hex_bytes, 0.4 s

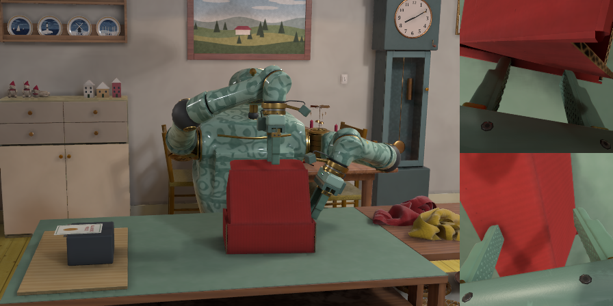R 121 303 1583, -1 99 -10, 7 -10 -99, 76. L 233 452 1584, -43 90 -3, -6 0 100, 54. Base. Camera 545, 0 18 98, 100 -1 0

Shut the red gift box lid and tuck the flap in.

8066C49938008008004E2800800800800800800824800800800
